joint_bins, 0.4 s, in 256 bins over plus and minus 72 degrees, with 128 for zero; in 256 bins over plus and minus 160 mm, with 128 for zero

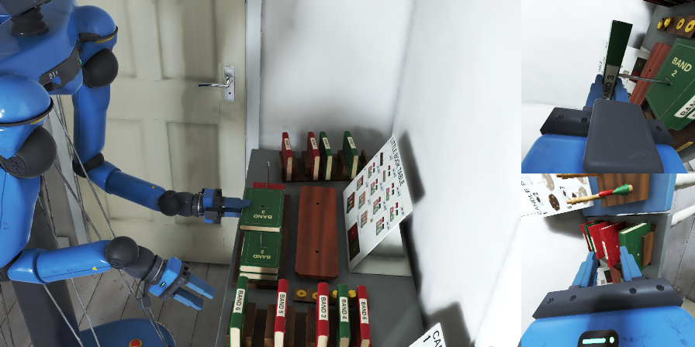R joints 4 -28 140 4 -57 -94, 431 -227 219, 82 0 -58, -58 1 -82, 42. L joints -25 -23 113 -89 -25 -1, 496 126 221, 100 0 0, 0 0 -100, 22. Torso joints 681. Base. Camera 626 -1126 1209, -6 82 -57, 100 8 2

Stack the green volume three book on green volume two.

128 128 128 128 128 128 113 128 132 103 86 123 174 0 128 128 128 128
